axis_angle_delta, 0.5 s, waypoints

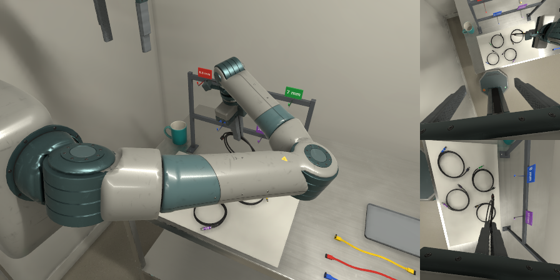R 622 -252 316, 25 -4 -97, 96 -12 25, 5. L 443 10 639, 0 0 -100, 0 -100 0, 128. Camera -92 -582 917, 67 41 -62, 53 -85 0

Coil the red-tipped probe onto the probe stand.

right position: 4.1 18.6 9.4; rotation: -0.31 -0.71 0.64 12.6; gripper: 0.0
left position: 0.0 0.1 0.0; rotation: -0.94 -0.33 -0.01 0.1
